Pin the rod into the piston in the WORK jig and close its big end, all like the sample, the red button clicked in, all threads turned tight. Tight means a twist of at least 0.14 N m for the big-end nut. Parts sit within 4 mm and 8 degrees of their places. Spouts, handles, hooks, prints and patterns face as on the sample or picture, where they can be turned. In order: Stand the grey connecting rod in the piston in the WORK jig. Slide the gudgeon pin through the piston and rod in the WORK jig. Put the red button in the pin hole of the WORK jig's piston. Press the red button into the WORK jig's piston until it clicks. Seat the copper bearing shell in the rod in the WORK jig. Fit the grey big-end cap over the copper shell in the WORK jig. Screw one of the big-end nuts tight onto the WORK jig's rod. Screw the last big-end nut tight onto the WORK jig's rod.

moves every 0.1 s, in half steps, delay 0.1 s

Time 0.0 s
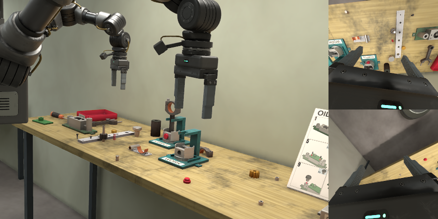C510 R513533452500600500455500589110e448453449 L447549665500600500455500589110e386466670

hold
B503500501
B511500504
B523500509
B535500514
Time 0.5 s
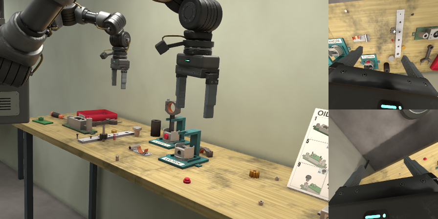C510 R516533455501600500454500589110e453453452 L449548667500600500454500589110e389466673

B545501518
B554501522
L503504505 B561501524
R501498504 L499500502 B566501524
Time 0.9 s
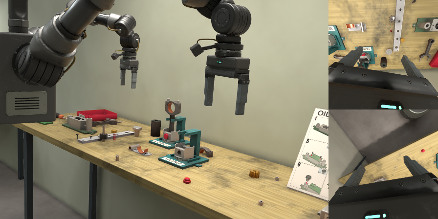C510 R541533476500600500449500586110e477453468 L461549683500600500449500586110e400467685

B569502527
B570502527
B569502526
B565501523
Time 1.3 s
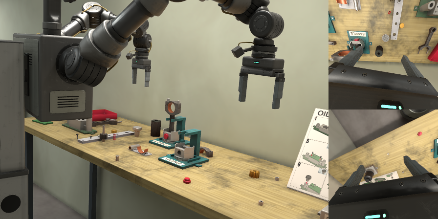C510 R571534505500600500443500582110e507453492 L475549706500600500443500582110e413466702

B560501523
B552501520
R495498495 B543501518
B532501513
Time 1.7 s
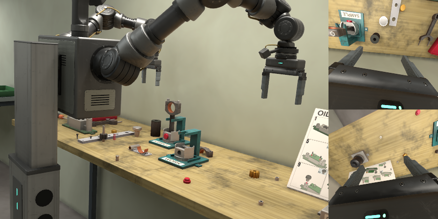C510 R593534530500600500438500578110e530453513 L485549724500600500438500578110e423466717

B521501508
B510500503
hold
R494498493
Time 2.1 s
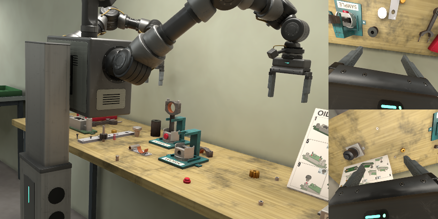C510 R598534536500600500437500577110e535453518 L487549729500600500437500577110e426466720

hold
hold
hold
L502502501
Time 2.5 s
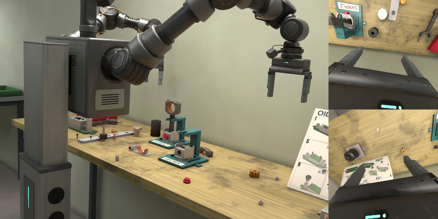C510 R597533535500600500437500578110e535453517 L487549728500600500437500577110e426466720

hold
hold
hold
hold
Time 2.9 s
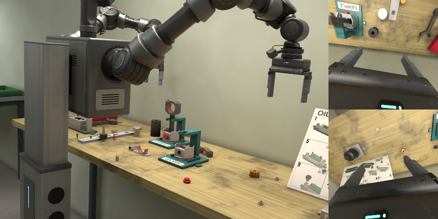C510 R597533535500600500437500577110e535453518 L487548728500600500437500577110e426467720

L500500502500546500500
L500500500500592500500
L500500498500616500500
L498500499500618500500
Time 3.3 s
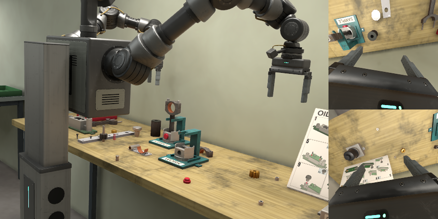C510 R597533535500600500437500577110e535453518 L487549728500600500483500599110e426465719

L498498500500618500500e501496498
L500498502500618500500
L500502502500616500500e502504501
L499502502500610500495
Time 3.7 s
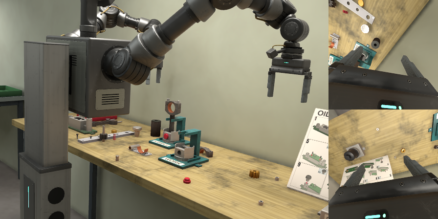C510 R597533535500600500437500577110e535453517 L487549728500600500562500579110e426464718

L489508507500576500500
L477516516500542500500e483510516
L457534529500526500500e468532538
L442548542498530500500e455538545
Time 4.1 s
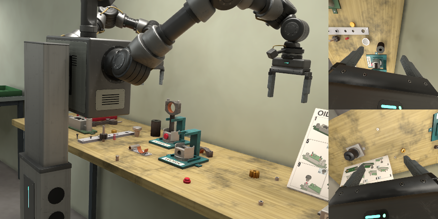C510 R597534535500600500437500577110e535453518 L483552731500600500588500548105e422467722

L432554553498536500500e447534543
L428556554499538502500e445540544
L428552554499540502500e446540540
L430550553498540500500e445544538
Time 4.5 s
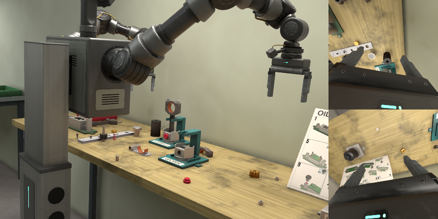C510 R597533535500600500437500577110e535453518 L468563742498600499597502523105e411475731

L433548555498540500500e446544533
L433548557498540500500e453536526
L435550556498540500500e456538523
L438550552498540500500e458542522
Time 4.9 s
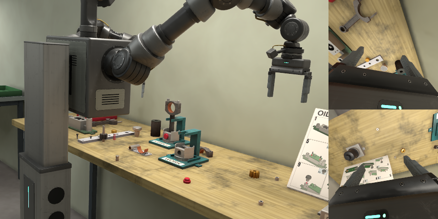C510 R597533535500600500437500577110e535453518 L455573753498600497600502495105e401483736

L440550549498540500500e460548522
L442550549498540500500e463546517
L443554546498540500500e466544514
L447556543498540500500e472546513
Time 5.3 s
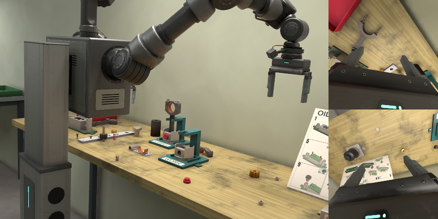C510 R597534535500600500437500577110e535453518 L442584763497600496594502467105e393492740

L448558539498540500500e474548512
L451560536498540499500e476548510
L456562531498538499500e483546508
L464560523498536499500e489548507
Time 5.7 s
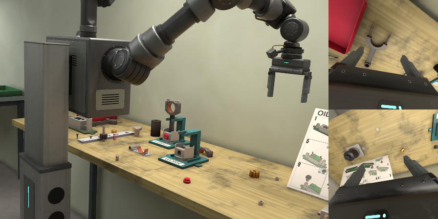C510 R597533535500600500437500577110e535453518 L432597770496600495581501442105e389502742

L477548514500528500500
L485534508500518500500
hold
L500504500
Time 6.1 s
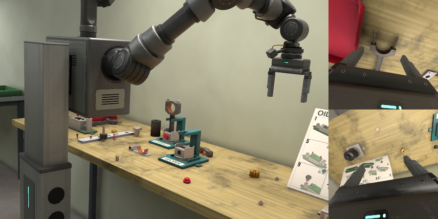C510 R597533535500600500437500577110e535453518 L428604772495600495572500431105e388507743

hold
L500500500
hold
L500506500
L500514500e497516503
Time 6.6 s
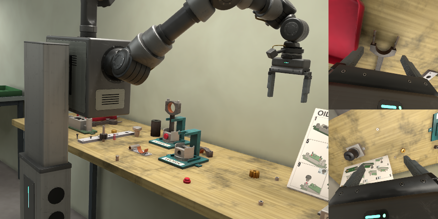C510 R597533535500600500437500577110e535453518 L429605772495600495572500431105e388508743

L498528499e497526503
L496536499e499530502
L498538499e502528501
L498534499e502522501
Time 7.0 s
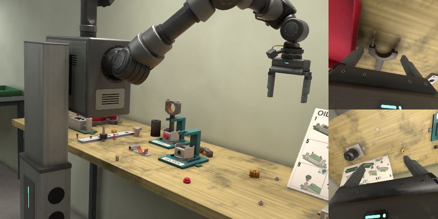C510 R597533535500600500437500577110e535453517 L428611772495600495572500431105e388513743

L500524498e505508503
L500514500e504506501
hold
hold
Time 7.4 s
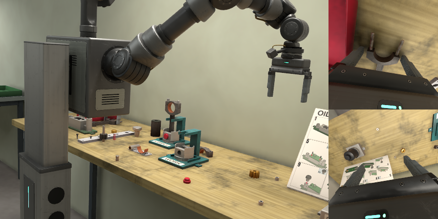C510 R597533535500600500437500577110e535453518 L428615772495600495572500431105e389515743

hold
L500500498500500500460
L500500498500500500460
L500500500500500500460
L500500500500500500460
L500500500500500500460
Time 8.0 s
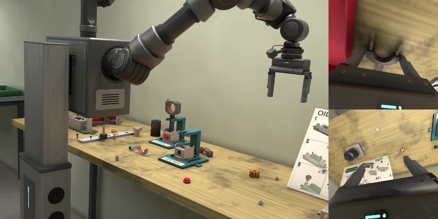C510 R597533535500600500437500577110e535453518 L428615772495600495572500431084e389515743

L500500500500500500490
L500500500500500500490
L500500500500500500490
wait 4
L498490500
L500478498
L506454492
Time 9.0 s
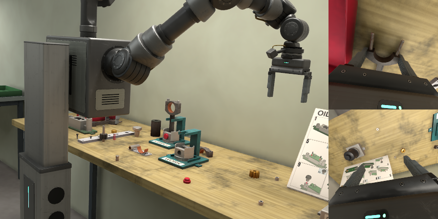C510 R597533535500600500437500577110e535453518 L428614772495600495572500431083e388514743

L516434480
L532420462
L546422444
L559430429
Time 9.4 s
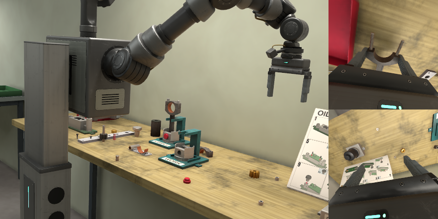C510 R597533535500600500437500577110e535453518 L433601767496600496572500431083e387507743

L568444420e535456494
L572462415e553458492
L576474414e566472491
L585488416e576490490
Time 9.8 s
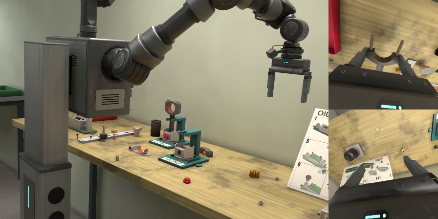C510 R597533535500600500437500577110e535453518 L446591751495600496572500431083e396500742

L588498422e583496487
L588504428e588498481
L581504436
L564500450
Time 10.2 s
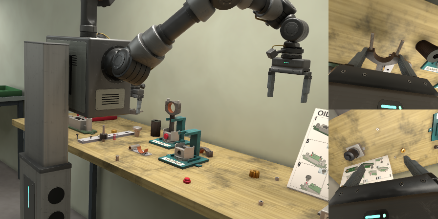C510 R597533535500600500437500577110e535453518 L465591736495600496572500431083e413499738

L542498468
L519496485
hold
hold
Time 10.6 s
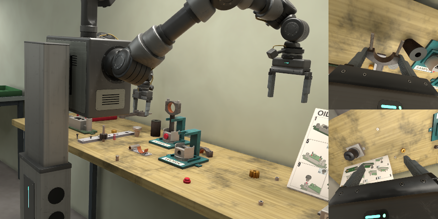C510 R597533535500600500437500577110e535453518 L472591730495600495572500431083e419500737

hold
hold
B498500505
B494500513
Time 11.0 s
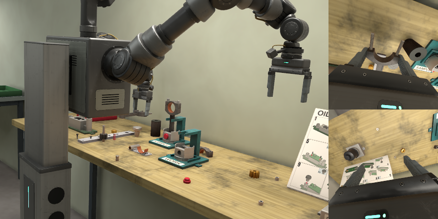C510 R597533535500600500437500577110e535453518 L472591730495600495572500431083e418500736

B489500524
R494496501 B485500534
R494496501 L494496499 B480499544
B476499553
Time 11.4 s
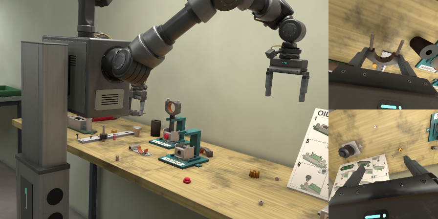C510 R597534546500600500431500573110e536453525 L458591731496600495577500436083e401500732

R498498500 L496496499 B473499560
R498498500 L496496499498500500500 B470498566
B467498573
B465497578
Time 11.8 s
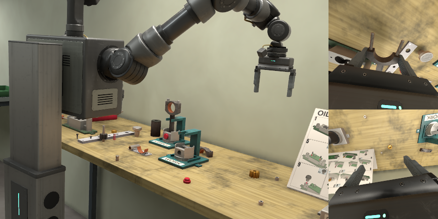C510 R593534571500600500419500559110e537453541 L423591728496600494587500451083e364500718

B463497581
R498498499 B462497583
B461497584
R501500498 B462497584
